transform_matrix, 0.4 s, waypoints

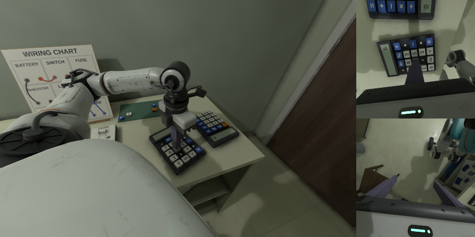R 300 -410 325, 0 0 -100, 0 100 0, 128. L 324 298 52, 0 0 -100, -7 -100 0, 0. Base. Head 49 40. Camera 126 64 435, 51 57 -64, 75 -66 0
right matrix: -1.000 0.000 0.000 0.300 0.000 1.000 0.001 -0.410 0.000 0.001 -1.000 0.325; gripper: 0.128
left matrix: 0.998 -0.069 -0.002 0.324 -0.069 -0.998 0.003 0.298 -0.002 -0.003 -1.000 0.052; gripper: 0.000
base: 0.000 0.000 0.000
head: 0.849 0.699

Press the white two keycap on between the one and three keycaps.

right matrix: -1.000 0.000 0.000 0.300 0.000 1.000 0.000 -0.410 0.000 0.000 -1.000 0.325
left matrix: 0.997 -0.078 -0.003 0.323 -0.078 -0.997 0.002 0.302 -0.003 -0.002 -1.000 0.057; gripper: 0.030
